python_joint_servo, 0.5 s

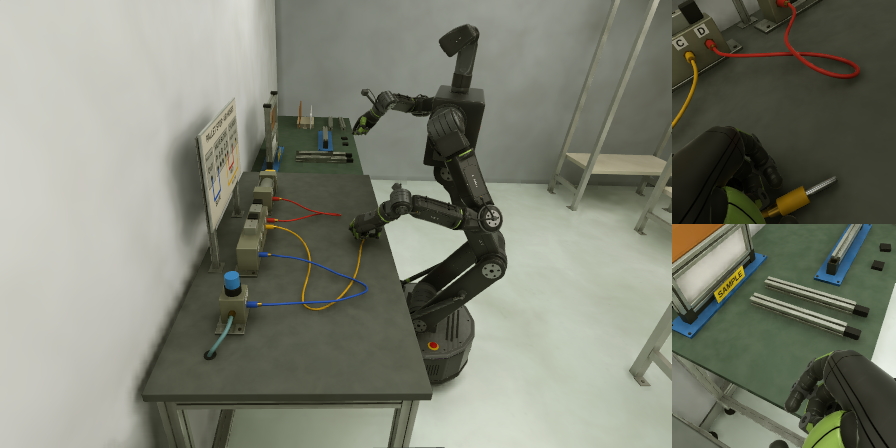R joints 54 60 -55 134 42 -94 137, 452 -224 1015, 39 47 -80, 49 -83 -25, 14, tips 17 27 106, 18 67 108, 7 43 74, -10 40 66, -22 39 59. L joints -37 13 45 131 58 -74 -10, 238 369 846, 3 -27 -96, -99 -12 0, 13, tips 17 -27 107, 17 -68 107, 6 -43 74, -10 -40 66, -22 -39 59. Torso joints 455. Base. Camera 18 1494 1540, 24 -84 -49, -95 -30 4
right.servo_j([0.949, 1.054, -0.964, 2.341, 0.737, -1.646, 2.384])
right.gripper.move(0.014)
right.move_thumb(0.017, 0.027, 0.106)
right.move_index(0.018, 0.067, 0.108)
right.move_middle(0.007, 0.043, 0.074)
right.move_ring(-0.010, 0.040, 0.066)
right.move_little(-0.022, 0.039, 0.059)
left.servo_j([-0.641, 0.228, 0.784, 2.290, 1.013, -1.299, -0.180])
left.gripper.move(0.013)
left.move_thumb(0.017, -0.027, 0.107)
left.move_index(0.017, -0.068, 0.107)
left.move_middle(0.006, -0.043, 0.074)
left.move_ring(-0.010, -0.040, 0.066)
left.move_little(-0.022, -0.039, 0.059)
torso.move(0.455)
base.move(0.000, 0.000, 0.000)

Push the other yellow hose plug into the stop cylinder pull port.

right.servo_j([0.950, 1.054, -0.964, 2.341, 0.738, -1.647, 2.383])
right.move_thumb(0.017, 0.026, 0.106)
right.move_middle(0.007, 0.044, 0.074)
right.move_ring(-0.010, 0.040, 0.065)
right.move_little(-0.021, 0.039, 0.060)
left.servo_j([-0.665, 0.234, 0.751, 2.267, 1.009, -1.242, -0.188])
left.gripper.move(0.014)
left.move_thumb(0.017, -0.026, 0.106)
left.move_index(0.017, -0.067, 0.107)
left.move_middle(0.006, -0.043, 0.075)
left.move_little(-0.021, -0.039, 0.059)
